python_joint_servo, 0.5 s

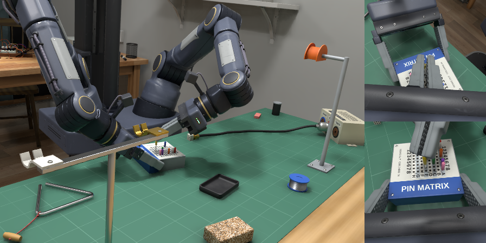R joints 24 34 7 105 40 54 51, 459 -157 25, 11 81 -57, 99 -14 0, 100. L joints -19 59 4 66 32 76 69, 467 -136 80, -46 -66 -59, -83 56 1, 3. Torso joints 384. Camera 1162 -659 410, -72 62 -32, 62 78 10
right.servo_j([0.425, 0.590, 0.124, 1.831, 0.694, 0.937, 0.884])
right.gripper.move(0.100)
left.servo_j([-0.336, 1.034, 0.069, 1.155, 0.553, 1.318, 1.206])
left.gripper.move(0.003)
torso.move(0.384)

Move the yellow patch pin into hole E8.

right.servo_j([0.428, 0.594, 0.124, 1.831, 0.696, 0.937, 0.879])
right.gripper.move(0.090)
left.servo_j([-0.332, 1.042, 0.069, 1.156, 0.552, 1.314, 1.199])
left.gripper.move(0.000)
